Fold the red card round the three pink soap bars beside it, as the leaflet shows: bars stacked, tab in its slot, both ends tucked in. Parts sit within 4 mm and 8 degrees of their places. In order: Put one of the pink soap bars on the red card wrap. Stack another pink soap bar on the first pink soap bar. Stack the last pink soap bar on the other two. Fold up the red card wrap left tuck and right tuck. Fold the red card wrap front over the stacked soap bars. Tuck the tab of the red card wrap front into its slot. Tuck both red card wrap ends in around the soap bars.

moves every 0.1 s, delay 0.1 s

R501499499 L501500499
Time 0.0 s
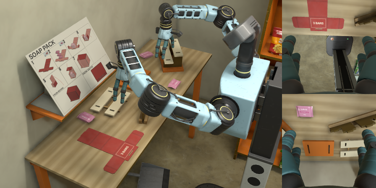C537 R530727647500600500454500411112t519434631i519566631m481566631r481434631e605684656 L480726555500600500546500589112t519566631i519434631m481434631r481566631e509683485

L502500500501500500500
L505503505503499498500
L510507514508497495500
L517511525514495491500
L525513536520492487500e491523496
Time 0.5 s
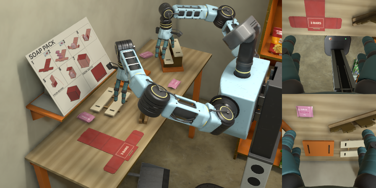C537 R530727647500600500454500411112t519434631i519566631m481566631r481434631e605684656 L482727557503600504544496589112t519566631i519434631m481434631r481566631e509684485

L533511544526487481500e489531494
L539504550531482474500e489537490
R501500499 L543493552534477467500e491542486
L541477550536472459500e493546484
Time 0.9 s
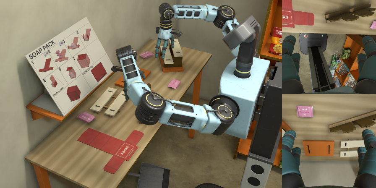C537 R530727647500600500454500411112t519434631i519566631m481566631r481434631e605684656 L493731573520592533527463589112t519566631i519434631m481434631r481566631e506693483

L535461543536468450500e496551481
L522445532536465441500e500552475
L503434516535463433500e506552472
L482428498533463426500e512552468
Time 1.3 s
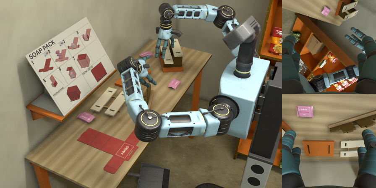C537 R530727647500600500454500411112t519434631i519566631m481566631r481434631e605684656 L506718590541550576465431564112t519566631i519434631m481434631r481566631e504709477

L461430478532465420500e518550465
L445442461532467416500e523545464
L438468456529471410500e525540467
L441503461527476405500
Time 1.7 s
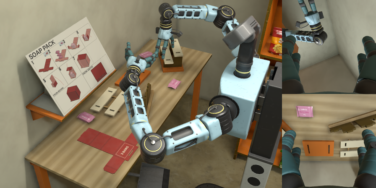C537 R530727647500600500454500411112t519434631i519566631m481566631r481434631e605684656 L495693587516485598402485513112t519566631i519434631m481434631r481566631e509725464

L448537466527480403500
L456565467526480404500e522528484
L465584463526478405500e521523485
L477593457528474407500e520518486
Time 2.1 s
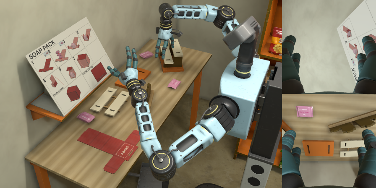C537 R530727647500600500454500411112t519434631i519566631m481566631r481434631e605684656 L474700574458472586447585501112t519566631i519434631m481434631r481566631e518736455

L489595454530471411500e517516490
L499590454530468418500e514514493
L509581458528466426500e511513495
L518572461525466434500e510512498
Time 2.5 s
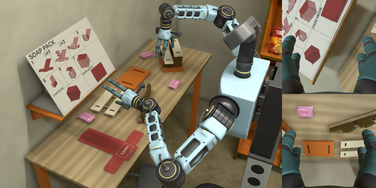C537 R530727647500600500454500411112t519434631i519566631m481566631r481434631e605684656 L467733558424516563545583534112t519566631i519434631m481434631r481566631e524742450

L524562465520467443500e509511499
L528552469515469452500e507510500
L529542473510473461500e506508501
L527532478506477469500e504507501
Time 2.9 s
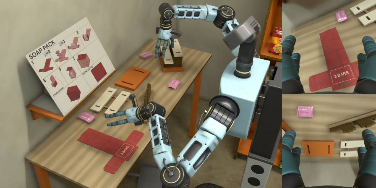C537 R530727647500600500454500411112t519434631i519566631m481566631r481434631e605684656 L472755546429553545566530569112t519566631i519434631m481434631r481566631e528745449

L522523483503483477500
L515514488502488485500
hold
L504502497500497497500
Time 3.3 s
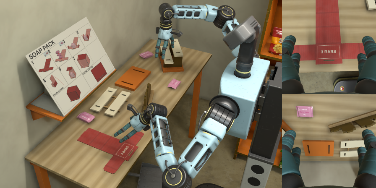C537 R530727647500600500454500411112t519434631i519566631m481566631r481434631e605684656 L481767538442575532550501587112t519566631i519434631m481434631r481566631e530747448

hold
hold
hold
hold
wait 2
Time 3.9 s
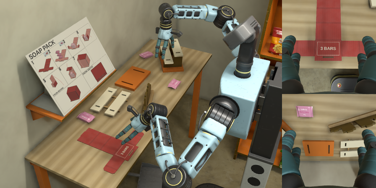C537 R530727647500600500454500411112t519434631i519566631m481566631r481434631e605684656 L482768537444577531548500588112t519566631i519434631m481434631r481566631e530747448

hold
L491512505t500498501i500502501m500502501r500498501
L479525512t500495502i500508503m500508503r500492503
L467538518t500498501i500503501m500503501r500497501
L462544521500501500500t500496501i500507502m500507502r500493502
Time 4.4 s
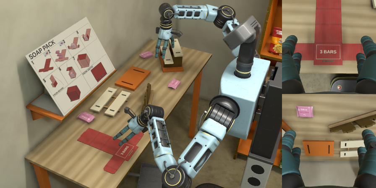C537 R530727647500600500454500411112t519434631i519566631m481566631r481434631e605684656 L479772539444577531548500588112t519564632i519436632m481436632r481564632e529749451

L466540519t500497501i500506502m500506502r500494502
L474531514
L486518508t500504499i500494498m500494498r500506498
L494508503500500501500t500501499i500498499m500498499r500502499
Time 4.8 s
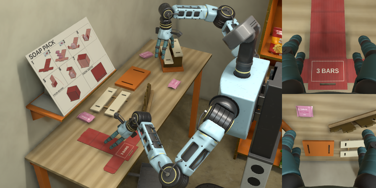C537 R529727647500600500454500411112t519434631i519566631m481566631r481434631e605684656 L466787546444577531549500587101t519560633i519443634m481443634r481557634e528756460

Lt500498500i500503500m500503500r500497500
Li500505501m500505501r500495501
Lt500497501i500504501m500504501r500496501
L501501499t500504498i500493497m500493497r500507497
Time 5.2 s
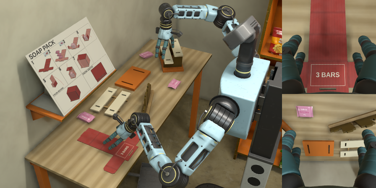C537 R530727647500600500454500411112t519434631i519566631m481566631r481434631e605684656 L465788547444577531549500587100t519560633i519444634m481444634r481556634e528757461

L500512499m500492497
L498523499e503503500
L499526498
L501521498
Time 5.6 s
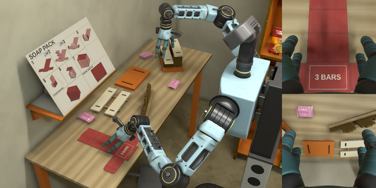C537 R530727647500600500454500411112t519434631i519566631m481566631r481434631e605684656 L464793547444577531548500587110t519564631i519437631m481437631r481563631e529758461

L502512498
hold
L501501499
hold
